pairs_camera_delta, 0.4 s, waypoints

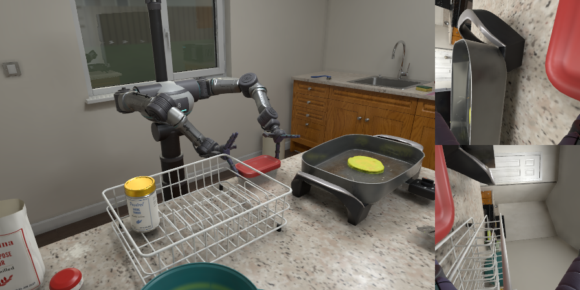R 73 36 990, 66 15 -74, -8 -96 -27, 83, tips 0 -73 79, 8 73 79, -8 73 80. L 252 26 1056, 34 78 -53, -34 62 71, 83, tips 0 73 78, 8 -73 80, -8 -73 80. Camera 525, -4 -93 -37

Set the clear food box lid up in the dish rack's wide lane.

R: position x=+4 y=-1 z=+2 rotation rx=+0.1 ry=+0.0 rz=+0.0 thumb thumb_x=+0 thumb_y=+0 thumb_z=+1 index index_x=+0 index_y=+0 index_z=+0 middle middle_x=+0 middle_y=+0 middle_z=+1 | L: position x=-6 y=+1 z=-3 thumb thumb_x=+0 thumb_y=+0 thumb_z=+0 index index_x=+0 index_y=+0 index_z=+0 middle middle_x=+0 middle_y=+0 middle_z=+0
